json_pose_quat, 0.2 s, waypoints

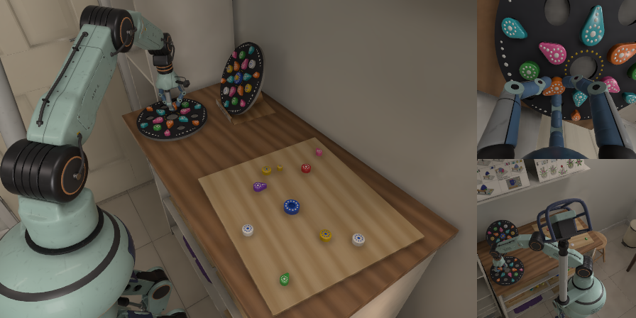R 405 479 35, 1 0 -100, -100 2 -1, 21, tips 0 -18 145, 16 9 145, -16 9 145. Base. Camera 66 -633 721, 37 66 -66, 85 -52 -5
{"arm": {"position": [0.405, 0.479, 0.035], "rotation": [0.004, -0.701, 0.713, -0.005], "gripper": 0.021, "thumb": [0.000, -0.018, 0.145], "index": [0.016, 0.009, 0.145], "middle": [-0.016, 0.009, 0.145]}, "base": [0.000, 0.000, 0.000]}

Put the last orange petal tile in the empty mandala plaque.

{"arm": {"position": [0.405, 0.479, 0.031], "gripper": 0.006, "thumb": [0.000, 0.004, 0.133], "index": [-0.012, -0.008, 0.125], "middle": [0.011, -0.007, 0.126]}}
